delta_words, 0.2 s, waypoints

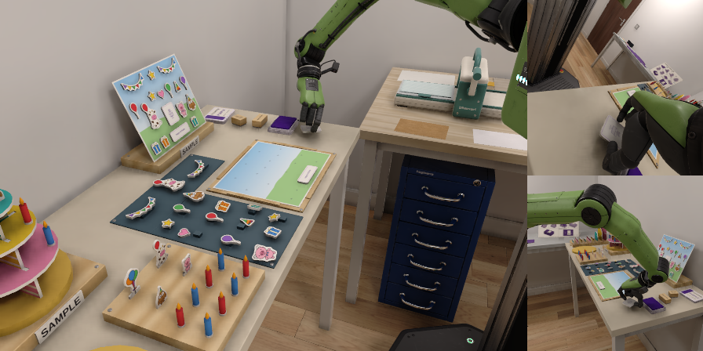R 123 507 1105, -14 98 -10, 9 -9 -99, 24, tips 16 19 107, 17 73 108, 6 44 65, -10 41 58. Base. Camera 522, 0 51 86, 100 1 0

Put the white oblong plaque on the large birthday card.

R left 20 up 20 near 30 tipnear 2 cw 3 tipright 1 close 15t500503500i501496498m500501499r500500500
